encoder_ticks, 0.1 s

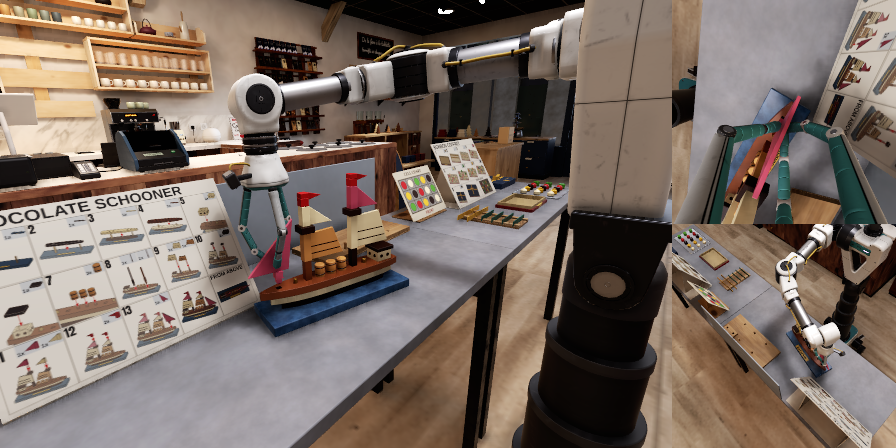R joints 89 -2 -98 68 -88 83 -96, 491 185 128, -3 0 -100, 97 -24 -3, 2, tips 0 -10 200, 5 3 199, -5 3 199. Torso joints 383. Base. Camera -13 535 386, 66 -69 -30, -73 -68 -3
3057,2024,932,2823,1046,2987,958,2,0,-10,200,5,3,199,-5,3,199,383,0,0,2048

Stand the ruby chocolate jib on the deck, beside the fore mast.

3048,2024,931,2814,1047,2983,950,1,0,5,195,-2,-8,195,0,-8,196,383,0,0,2048
